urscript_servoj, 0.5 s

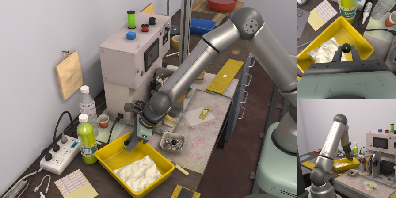R joints -9 36 25 106 120 -15 -128, 590 289 85, 47 25 -85, 47 -88 0, 29. Torso joints 428. Camera 156 1010 923, 35 -72 -60, -90 -43 -2
servoj([-0.1509, 0.6235, 0.4288, 1.8555, 2.1007, -0.2536, -2.2315])
rq_move(188)
set_torso([0.428])

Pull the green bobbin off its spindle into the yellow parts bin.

servoj([-0.2241, 0.6661, 0.3355, 1.8432, 2.0316, -0.1977, -2.1457])
rq_move(255)
